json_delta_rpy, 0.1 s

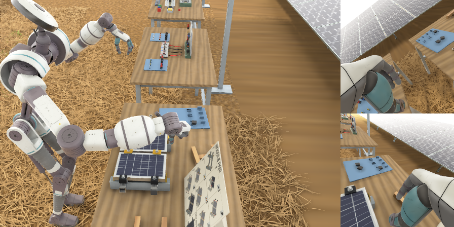R 834 -316 174, -19 24 -95, 76 65 1, 26, tips 21 26 154, 22 91 155, 8 54 93. L 444 524 290, 0 1 -100, -100 0 0, 40, tips 21 -28 153, 33 -89 155, 9 -88 155. Base. Camera 801 -1632 1232, 0 83 -56, 100 2 2

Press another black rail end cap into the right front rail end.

{"right": {"position": {"x": 7.3, "y": 23.3, "z": -4.5}, "rotation": {"roll": -2.1, "pitch": -2.3, "yaw": 2.7}}, "left": {"grip": 0.33}}
